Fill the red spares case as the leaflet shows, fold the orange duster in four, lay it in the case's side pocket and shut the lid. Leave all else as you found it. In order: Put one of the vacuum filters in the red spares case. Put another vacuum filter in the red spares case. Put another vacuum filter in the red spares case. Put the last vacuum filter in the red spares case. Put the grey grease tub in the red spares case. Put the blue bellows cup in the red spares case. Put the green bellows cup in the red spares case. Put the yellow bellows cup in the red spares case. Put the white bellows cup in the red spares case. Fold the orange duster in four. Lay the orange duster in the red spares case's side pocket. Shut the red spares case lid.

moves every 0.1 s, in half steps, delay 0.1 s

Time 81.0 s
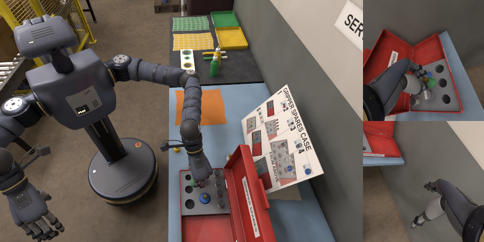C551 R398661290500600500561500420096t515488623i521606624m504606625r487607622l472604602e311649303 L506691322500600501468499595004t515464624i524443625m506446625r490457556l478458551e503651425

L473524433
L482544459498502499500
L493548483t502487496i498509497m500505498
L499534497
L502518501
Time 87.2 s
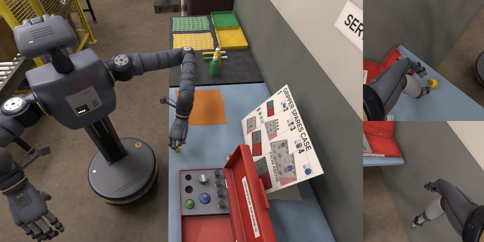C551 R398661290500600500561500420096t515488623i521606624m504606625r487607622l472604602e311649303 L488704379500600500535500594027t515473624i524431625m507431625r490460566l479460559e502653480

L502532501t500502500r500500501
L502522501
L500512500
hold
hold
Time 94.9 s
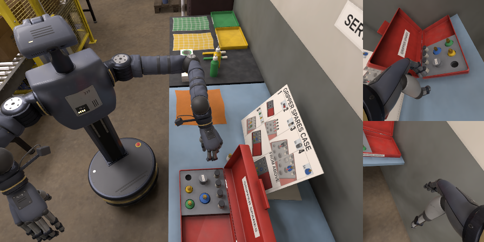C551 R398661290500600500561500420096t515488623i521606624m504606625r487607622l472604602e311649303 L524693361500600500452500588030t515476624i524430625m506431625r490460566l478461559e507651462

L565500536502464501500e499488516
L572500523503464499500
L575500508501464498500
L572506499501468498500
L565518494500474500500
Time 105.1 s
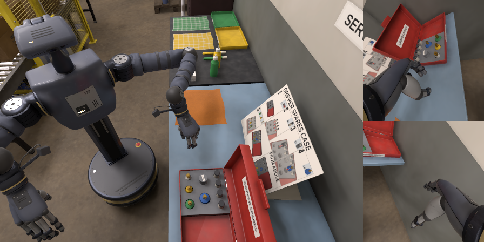C551 R399661290500600500561500421096t515488623i521606624m504606625r487607622l472604602e312650303 L500692374500600500445500584040t515481624i524426625m507426625r490460566l479461559e504650474

B505500527
R504500501 L503502502 B507500538
B509500548
B510501556
R502500501 L502500501 B511501564
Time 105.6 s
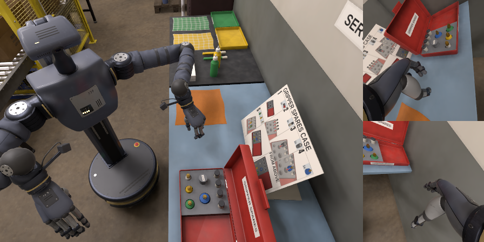C551 R422661293500600500572500431096t515488623i521606624m504606625r487607622l472604602e334650293 L510692391500600500433500575040t515481624i524426625m507426625r490460566l479461559e499650490

B513501570
L501500503 B514501574
B515501578
R502500501 B515501580
B515501581
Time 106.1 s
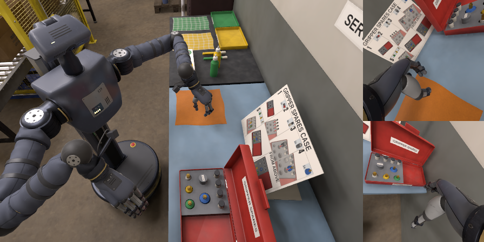C551 R463661308500600500588500453096t515488623i521606624m504606625r487607622l472604602e379650283 L521692426500600500415500553040t515481624i524426625m507426625r490460566l479461559e482650519

B514501579
B514501576
B513501571
B512501565
B510501558
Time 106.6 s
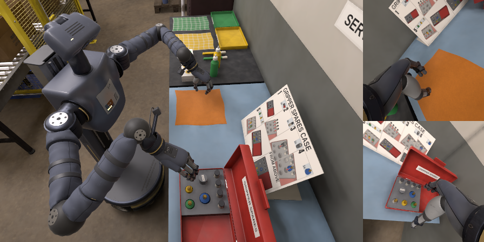C551 R498661333500600500598500479096t515488623i521606624m504606625r487607622l472604602e424650286 L521692463499600500404500528040t515481624i524426625m507426625r490460566l479461559e459650541

B509501549
R497498498 L498498499 B507501540
L499498497 B506501529
B504500518
B501500507
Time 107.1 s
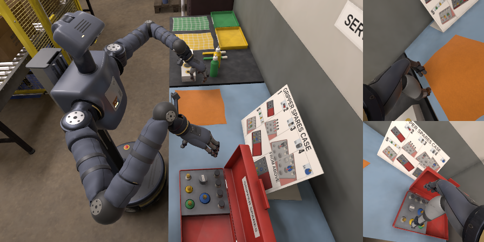C551 R513661348500600500600500492096t515488623i521606624m504606625r487607622l472604602e446650292 L518692480500600500401500515040t515481624i524426625m507426625r490460566l479461559e446650549

R498500496 L499500497
L499498497
hold
hold
hold
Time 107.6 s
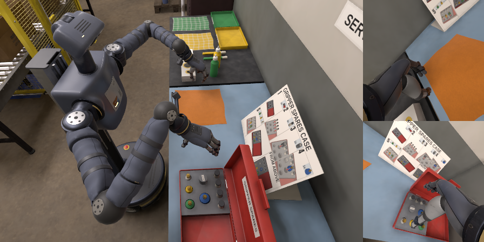C551 R513661348500600500600500493096t515488623i521606624m504606625r487607622l472604602e445650292 L518692480500600500401500515040t515481624i524426625m507426625r490460566l479461559e446650549

hold
hold
Lt500501500i500498500
Lt500508501i500491502m499495501r500501505l500500502
Lt500519502i499483502m499485502r499499525l501502514
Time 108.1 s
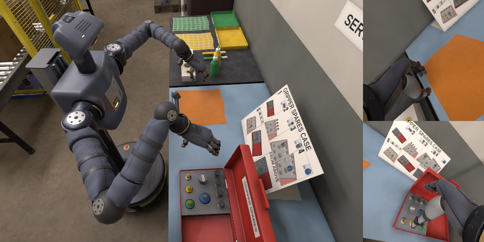C551 R512661348500600500600500493096t515488623i521606624m504606625r487607622l472604602e445650292 L518692480500600500401500515045t515483625i524422626m506424625r490460568l479461560e446650549

Lt500526499i498475499m498476501r496473550l499490538
Lt500522497i498479497m498476499r497442547l495458545
Lm498484498r499443526l492436525
Lm499492499r501467505l492448503
Lr501485498l498475493
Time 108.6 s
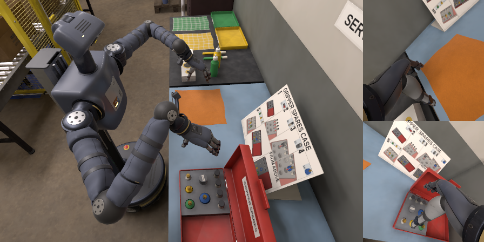C551 R512661348500600500600500493096t515488623i521606624m504606625r487607622l472604602e445650292 L518692480500600500401500515096t515511623i521395624m504395625r488402623l471403606e446650549

Lr500491498l501493496
R500506510t500508501i500492501m500492500r500492500l500494503 L499512502t500487501i500508501m500509500r500505499l502506503
R502516528500498500500t500512501i500488501m500488500r500488500l500491505 L498532503t500484501i500512501m500512500r500511500l501508504
R504530554500496500500t500512501i500487500m500488500r500488500 L499546504t500486500i500513500m500511499r500511500l500510505
R505540577500494500500t500512500i500489500m500488500r500488500l501494503 L499548504500498500500t500488500i500511500m500511500r500511500
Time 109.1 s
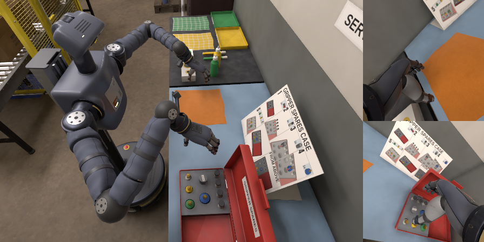C551 R513664354500600500600500494080t515499624i521593625m504595625r488595622l472596606e449651294 L518698480500600500401500515075t515497624i521407625m504405625r488406622l472405607e445651549

R506546589500492500500t500512500i500488500m500488500r500488500l501491503 L499536504t500493500i500512500m500512500r500511500l500511502
R507550592500492500500t500512500i500489500m500488500r500488500l500489502 Lt500492500i500511500m500512500r500511500l501508501
R507550592500492500500t500504500i500498500m500499500r500494500l500492501 Li500504500m500505500r500505500l500506500
R507550592501492498500t501518498i500492499m500496499r500496500l500494499 Lt500496500i500503500m500505500r500504500l500504500
R507552592501492498500t500503500i500498500m500496500r500498500l500498499e546522554 Lt500497500i500503500m500501500
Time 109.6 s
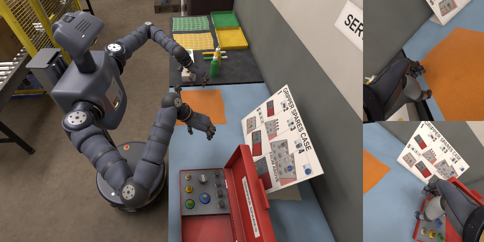C551 R514677378500600500600500501051t515516624i521580625m504583625r488581622l473582609e463658307 L518702481500600500401500514051t515486624i521420626m504419625r488419622l472417609e445653549

R505550591500494500500t500507499i500494500m500495500l500499500e545518558 Lt501487499i500509499m500504499
R505548591500494500500t499494500i500501500 Lt500496500i500502500m500502500
R507550592500492500500t500496500i500501500 Lt500503500i500498500
R507552592500492500500
R507550592501492498500
